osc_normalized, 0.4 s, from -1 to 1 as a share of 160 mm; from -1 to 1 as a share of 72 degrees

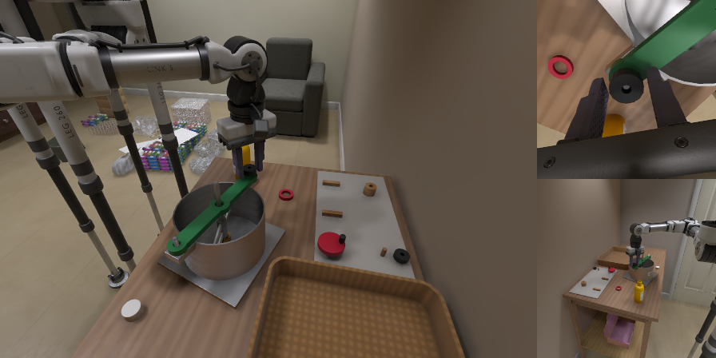R 631 -37 151, -1 0 -100, -44 -90 0, 38. Base. Camera 901 -421 463, -40 70 -59, 87 50 0

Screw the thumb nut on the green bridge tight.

[-0.002, -0.002, 0.002, 0.004, -0.002, 0.650, 0.31, 0.000, 0.000, 0.000]
